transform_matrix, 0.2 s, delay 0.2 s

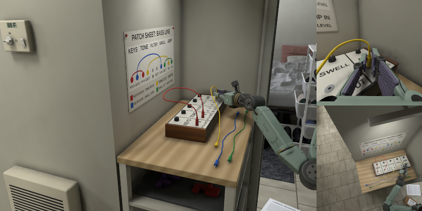R 683 181 88, 99 -10 -8, -9 -100 1, 11. Base. Camera -280 1149 484, 80 -50 -32, -54 -84 -3
matrix: 0.081 -0.094 0.992 0.683 0.006 -0.995 -0.095 0.181 0.997 0.014 -0.080 0.088; gripper: 0.011
base: 0.000 0.000 0.000

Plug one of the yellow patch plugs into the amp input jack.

matrix: 0.112 -0.094 0.989 0.686 0.007 -0.995 -0.095 0.182 0.994 0.018 -0.111 0.074; gripper: 0.000
